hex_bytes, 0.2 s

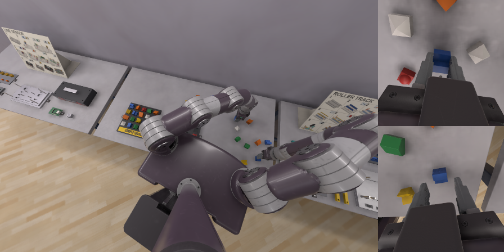R 466 814 102, 0 100 0, 99 0 -12, 49. L 352 848 390, 1 100 0, -29 0 -96, 29. Base. Camera 884, 0 93 36, 100 0 0

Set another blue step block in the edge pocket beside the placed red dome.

80A7EB85C8037FD81C7BD7EF7FB6C8800800800D06800800800
